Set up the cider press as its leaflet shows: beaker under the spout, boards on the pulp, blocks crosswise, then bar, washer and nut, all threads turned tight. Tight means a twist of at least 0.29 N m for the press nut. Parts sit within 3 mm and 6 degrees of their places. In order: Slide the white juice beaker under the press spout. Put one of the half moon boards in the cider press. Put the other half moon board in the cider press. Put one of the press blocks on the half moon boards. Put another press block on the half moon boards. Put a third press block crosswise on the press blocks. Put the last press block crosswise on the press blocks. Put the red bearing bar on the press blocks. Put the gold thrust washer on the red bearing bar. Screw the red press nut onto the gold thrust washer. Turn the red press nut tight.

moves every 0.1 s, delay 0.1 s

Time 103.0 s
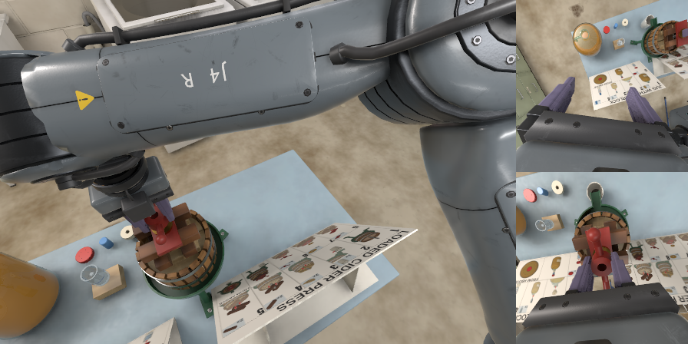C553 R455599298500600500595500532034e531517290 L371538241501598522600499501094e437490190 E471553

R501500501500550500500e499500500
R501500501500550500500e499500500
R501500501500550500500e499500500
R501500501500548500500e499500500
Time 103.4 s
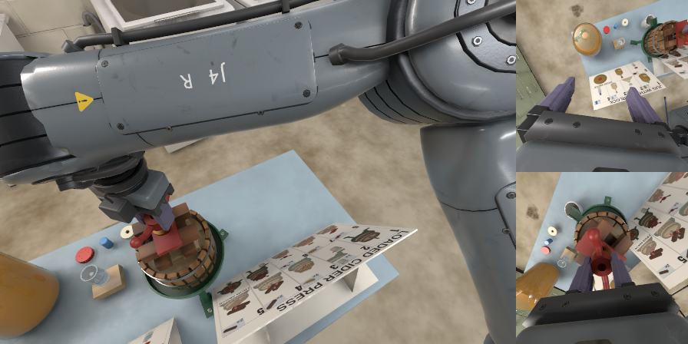C553 R455599298500600500590500457034e530517290 L371538241501598522600499501094e437490190 E471553

R501500501500540499500
R501500501500529500514e499498498
R501500501500516500500
hold
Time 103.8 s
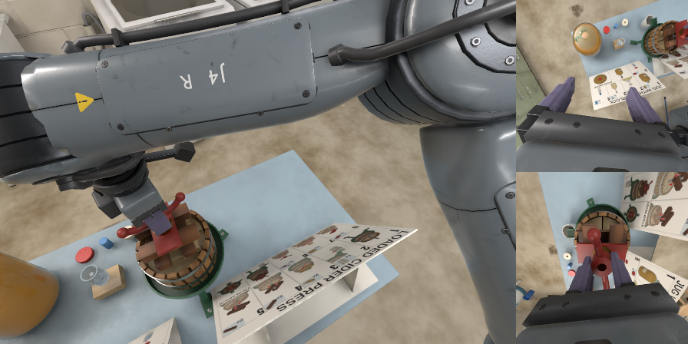C553 R455599298500600500562500421034e530517290 L371538241501598522600499501094e437490190 E471553

hold
hold
R500500500
hold
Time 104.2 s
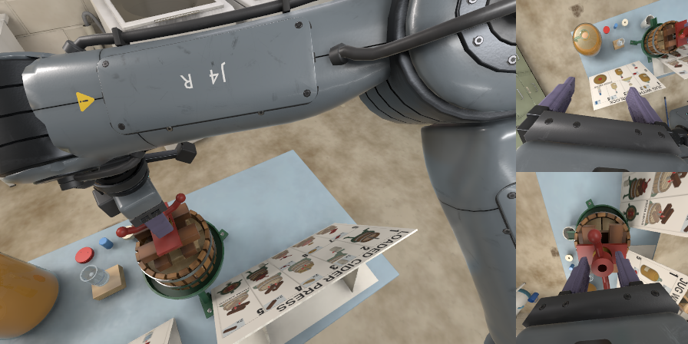C553 R455599299500600500561500421048e530517290 L371538241501598522600499501094e437490190 E471553

hold
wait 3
R499500499
hold
hold
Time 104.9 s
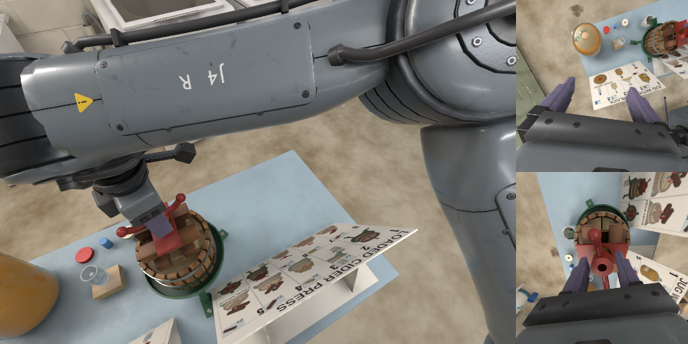C553 R455599298500600500562500421048e530517290 L371538241501598522600499501094e437490190 E471553

hold
R500489500
R499479502500500500460
R492481511500500500460
